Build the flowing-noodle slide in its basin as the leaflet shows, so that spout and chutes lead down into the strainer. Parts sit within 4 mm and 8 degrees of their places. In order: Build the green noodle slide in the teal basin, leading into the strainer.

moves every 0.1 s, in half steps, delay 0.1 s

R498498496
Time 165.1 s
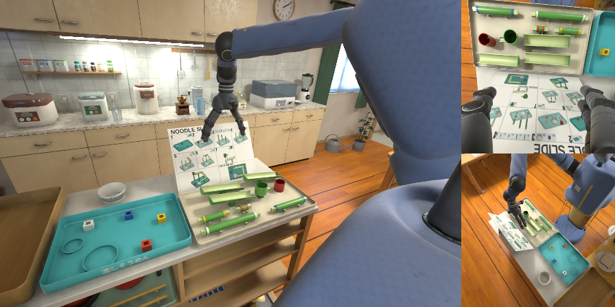C526 R497581464500600499411500455152t500408677i515590678m485590678e599475422

R498494496
R499484498e497492503
R499472498e497478503
R498462496e498468505
R500454496e497464503
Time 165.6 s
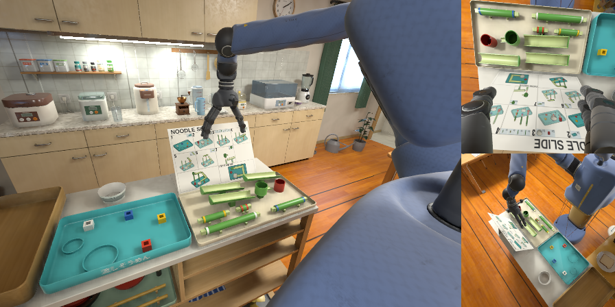C526 R497576464500600499411500455152t500408677i515590678m485590678e599470422

R498446496e498460501
R498448496e496460502
R498454496e497462503
R499458498e497464503
R499458498e497464503
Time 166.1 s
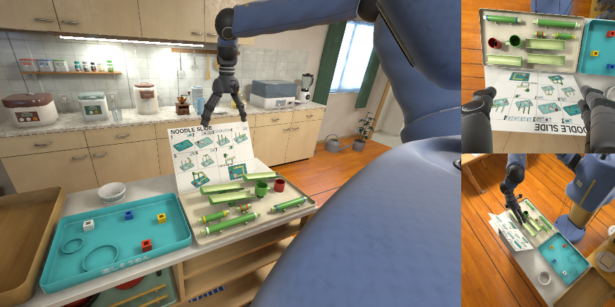C526 R497563464500600499411500455152t500408677i515590678m485590678e599458421

R498456496e497464503
R498458496e498466505
R498460496e498466505
R500456496e497464503
R500456496e497464503
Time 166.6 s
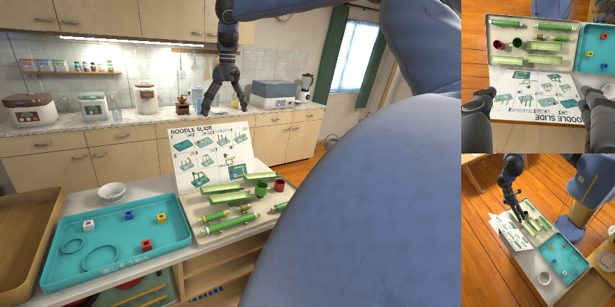C526 R497551464500600499411500455152t500408677i515590678m485590678e599447421

R498458496e498466505
R498458496e497464503
R498458496e497464503
R498458496e497466503
R498462496e498468505
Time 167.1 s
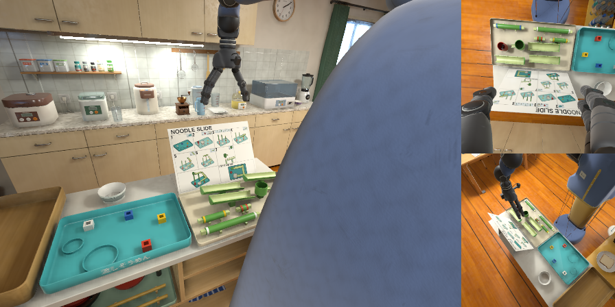C526 R497540464500600499411500455152t500408677i515590678m485590678e599436421

R498472496e498472510
R498486496
hold
hold
hold
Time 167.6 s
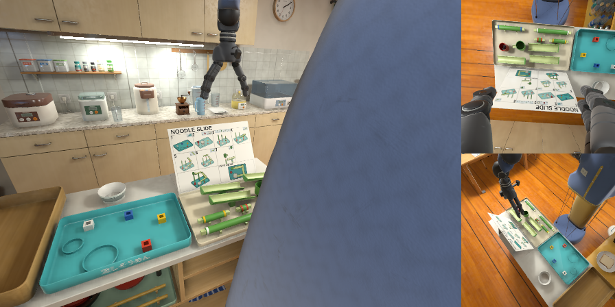C526 R497537464500600499411500455152t500408677i515590678m485590678e599432422

hold
hold
B498500505
B494501518
B488502534
R497494493 B482503548
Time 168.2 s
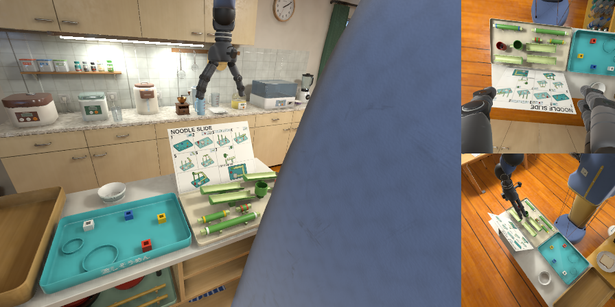C526 R487537458500600499414499450152t500408677i515590678m485590678e591431422

B479504558
B477504564
B477503564
B480503558
B483503547
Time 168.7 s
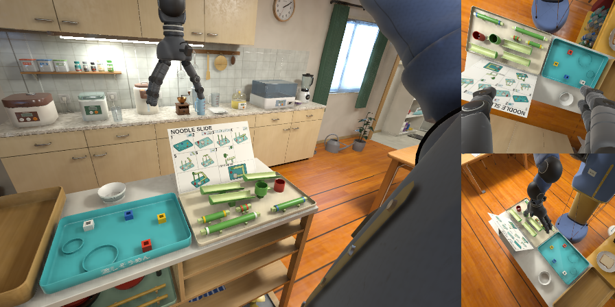C526 R451537425501600499427500431152t500408677i515590678m485590678e560431414

B488502532
B495501516
hold
hold
hold
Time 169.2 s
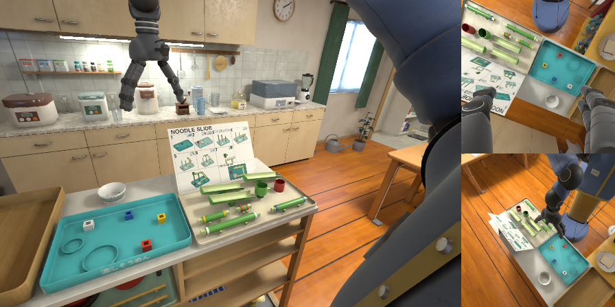C526 R443537416501600499432500427152t500408677i515590678m485590678e552432411

hold
R484518498500504500500t500502500i500498500m500498500
R463544505500508500500t500511500i500489500m500489500
R446566512500512500500t500512500i500488500m500488500
R437578515502514499500t500511499i500489499m500489499e431552511
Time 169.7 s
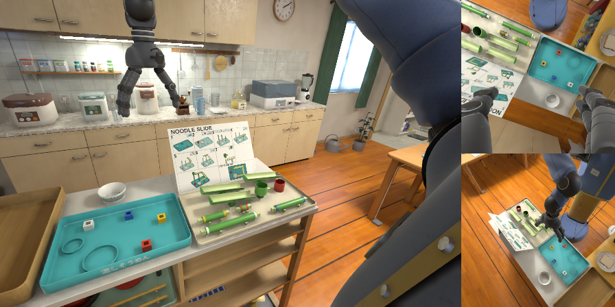C526 R436546417501600499428500431140t500418677i515580679m485580679e544438413

R433586515503514501500t500508499i500497499m500497499e426558509
R432586513501516502500i500496500m500496500e428564508
R436588514501516502500t500497501
R436588514503514503500t500506503i500489502m500489502
R434590514503514503500t500501500i500499500m500499500
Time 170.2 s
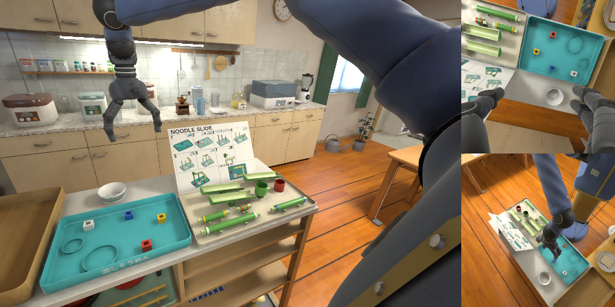C526 R417571423501600499418501442127t500423678i515573679m485573679e524455414

R433592515501516502500t500509501i500494501m500494501e424578495
R434592514501516502500t500499498i500503499m500503499e426578488
R434590514503514503500t500502500i500497500m500497500
R437590515503514503500t500497499i500503499m500503499
R437590515503514503500
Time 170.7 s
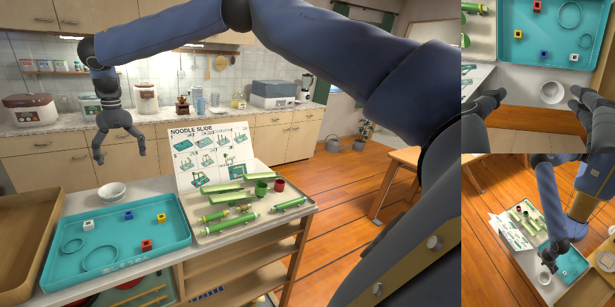C526 R398597428501600499411501455119t500428677i515570679m485570679e503476411

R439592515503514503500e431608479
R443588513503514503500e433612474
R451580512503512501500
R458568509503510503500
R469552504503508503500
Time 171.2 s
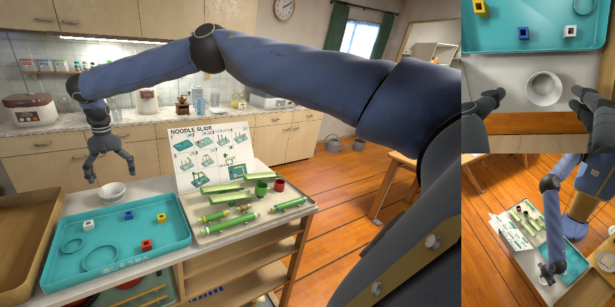C526 R383621432501600499406501466123t500426677i515572678m485572678e486502403

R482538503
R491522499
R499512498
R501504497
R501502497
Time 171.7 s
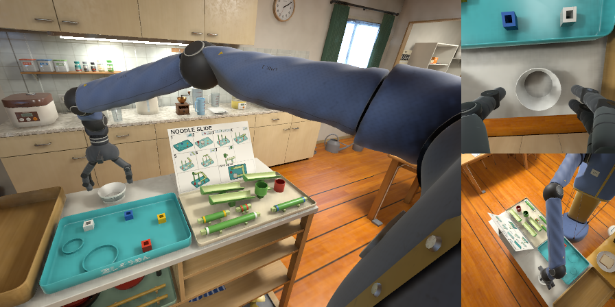C526 R381628432500600500406500467123t500426677i515572678m485572678e483508400

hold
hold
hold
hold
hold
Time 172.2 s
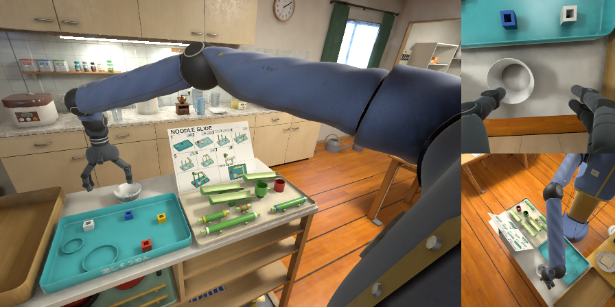C526 R380628432500600500406500467123t500426677i515572678m485572678e483508400

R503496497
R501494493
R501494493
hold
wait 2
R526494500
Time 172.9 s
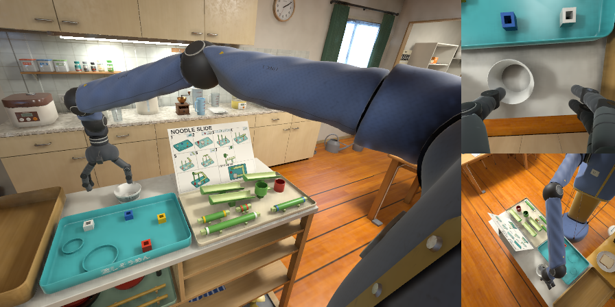C526 R381628432500600500406500467123t500426677i515572678m485572678e483508400

R551492503
R561492505498500501500
R555496501
R539498501
R523500499
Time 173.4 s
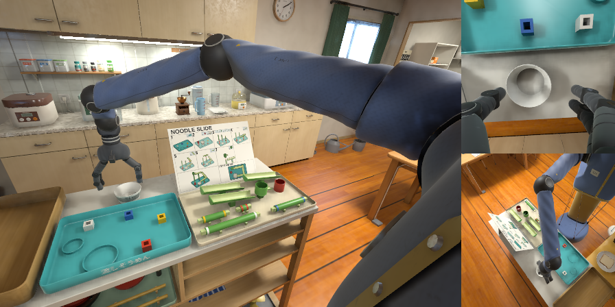C526 R393627433499600500406500467123t500426677i515572678m485572678e497502414

R514500496
R510498498
hold
R504498500
hold
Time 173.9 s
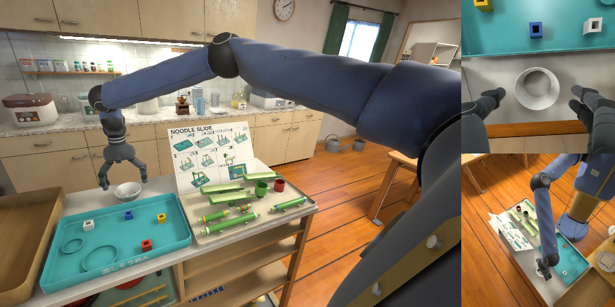C526 R396627434500600500406500467123t500426677i515572678m485572678e499502416

hold
R500496496
hold
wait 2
R501518497
R501538497
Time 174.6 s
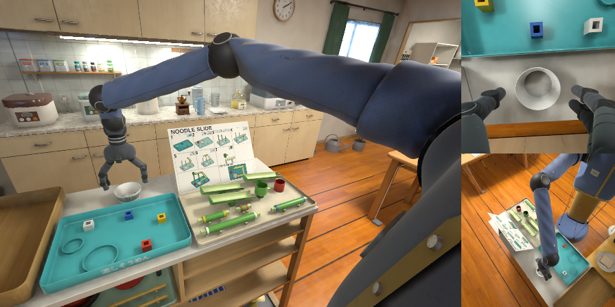C526 R396629434500600500406500467123t500426677i515572678m485572678e499503416

R499546498
R499540498
R503528497
R501514497
R501506497
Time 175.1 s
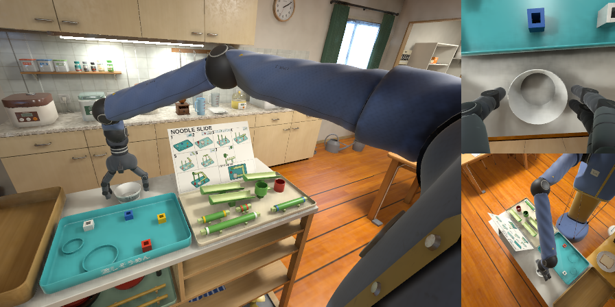C526 R396639434500600500406500467123t500426677i515572678m485572678e497510415

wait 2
Rt500506500i500496500m500496500
Rt500507500i500495500m500495500
Ri500495500m500495500
Rt500502500i500495500m500495500
Ri500495500m500495500
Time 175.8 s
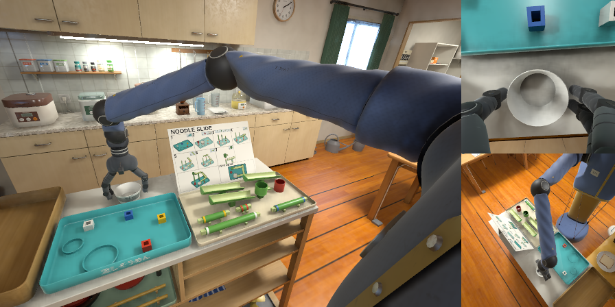C526 R396640434500600500406500467112t500433677i515567678m485567678e497510415

Rt500501500i500495500m500495500
Rt500502500i500495500m500495500
Rt500503500i500495500m500495500
Rt500504500i500495500m500495500
Rt500504500i500495500m500495500
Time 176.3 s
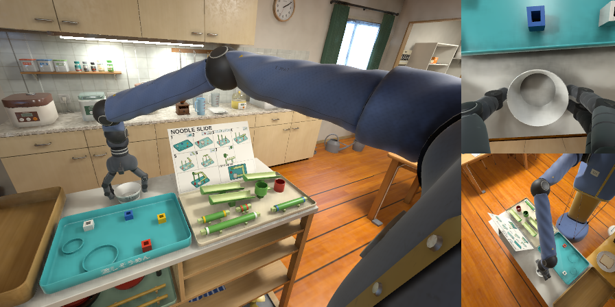C526 R396640434500600500406500467103t500435677i515560678m485560678e497510415

Rt500504500i500495500m500495500
Rt500504500i500495500m500495500
Rt500501500i500495500m500495500
Rt500502500i500498500m500498500
Rt500508500i500494500m500494500
Rt500515500i500490500m500490500
R500494496t500515500i500489500m500489500
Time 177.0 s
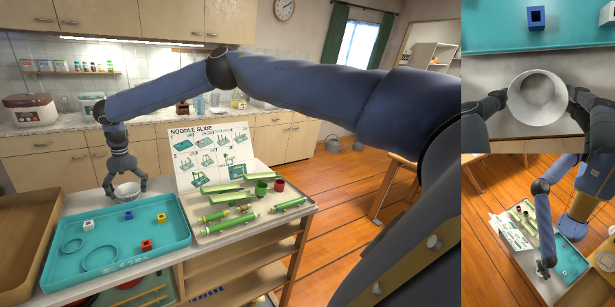C526 R396640434500600500406500467093t500440677i515555678m485555678e497510415

R501474493t500516499i500487499m500487499
R503452486i500486499m500486499
R508438458500492500500e506458500
R513436423500486500500t500513500e511446500
R516448398500482500500
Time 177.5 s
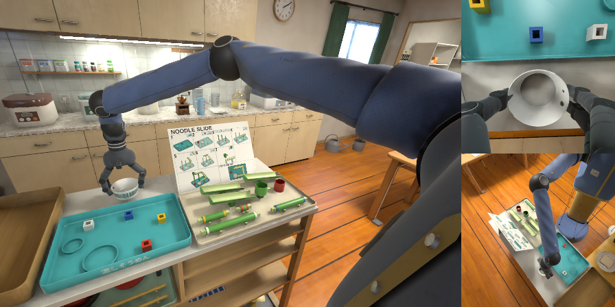C526 R398628425499600500407499462091t500442676i515555678m485555678e501499417

R516464387499478498500
R517480385499476498500
R519492379499476498500e490482487
R520502377499476498500
R519506375497476499500
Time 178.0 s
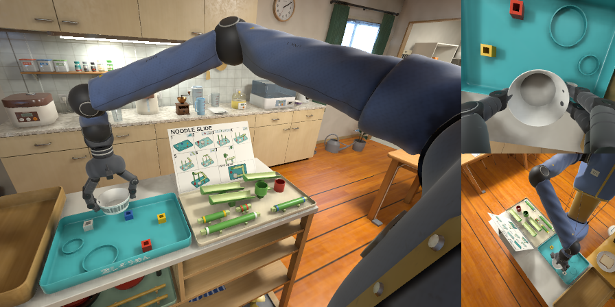C526 R403623393500600501418500443091t500441676i515555678m485555678e501491415

R518512378497474499500
R519514384499476498500e469502472
R517518395499478498500e469504472
R514520410498480501500e474512478
R511524437498488501500
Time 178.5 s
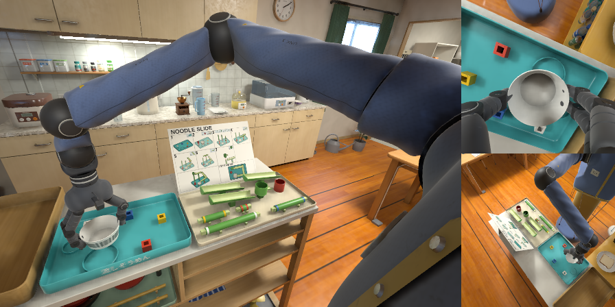C526 R408628364500600500433500426091t500441676i515555678m485555678e494492409

R505524461
R501520482
R501512493
R501506497
hold
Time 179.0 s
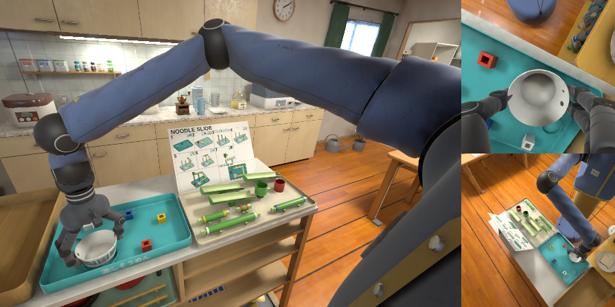C526 R409633359500600500434500425091t500441676i515555678m485555678e492495408

hold
R501498497
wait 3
R499506498
R498516496
R498520496
